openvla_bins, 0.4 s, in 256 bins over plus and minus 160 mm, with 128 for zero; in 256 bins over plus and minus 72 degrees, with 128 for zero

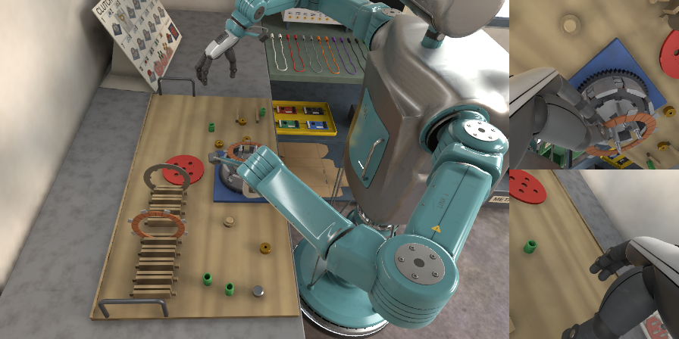R -111 -283 1069, -8 69 72, -89 28 -37, 79, tips 15 0 124, 24 94 125, 6 94 125. L -10 -14 824, -6 -54 84, -3 -84 -54, 0, tips 15 -40 124, 17 -53 126, 7 -45 62. Base. Camera 1552, 8 -69 -72

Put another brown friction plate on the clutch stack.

128 128 128 128 128 128 209 128 128 128 128 128 128 128 128 128 127 135 138 132 127 127 0 128 128 128 128 128 128 128 128 128 128 128 128
